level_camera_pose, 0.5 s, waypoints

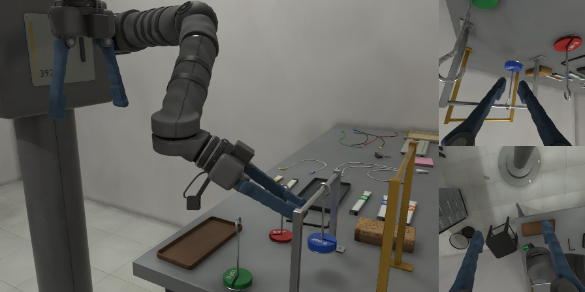R -226 110 674, 0 100 0, 53 0 85, 124. L 133 284 622, 84 53 -13, 15 0 99, 26. Camera 398, 0 26 96, 100 0 0
R444527419500600500553500585124 L533571406584553487515500599026

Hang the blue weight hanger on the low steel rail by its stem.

R444528419 L523560407584553488514500599026
